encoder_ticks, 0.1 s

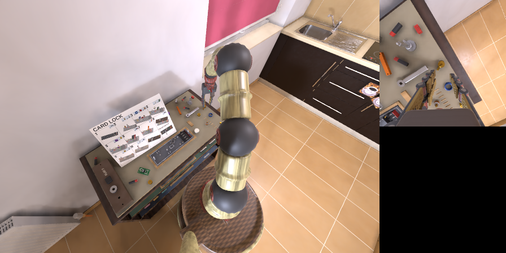R joints 28 33 21 80 0 45 -12, 608 -312 93, 0 0 -100, -29 -96 0, 40. Torso joints 253. Base. Camera 40 153 901, 47 -26 -84, -49 -87 0
2372,2427,2292,2960,2047,2559,1916,40,253,0,0,2048

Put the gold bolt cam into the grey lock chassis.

2367,2459,2278,2922,2052,2580,1945,40,253,0,0,2048
